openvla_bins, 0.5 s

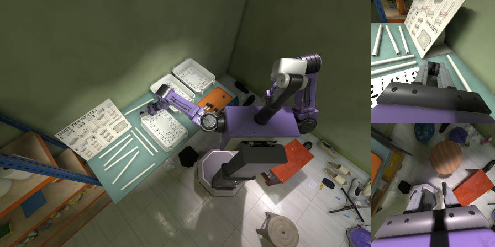R 625 -183 1290, 2 27 96, 100 0 -2, 44. L -349 -80 1330, -89 36 27, -22 -88 43, 26. Base. Camera 1259, -2 -44 -90

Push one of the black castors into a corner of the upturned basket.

128 128 128 128 128 128 120 128 125 123 128 128 128 132 128 128 128
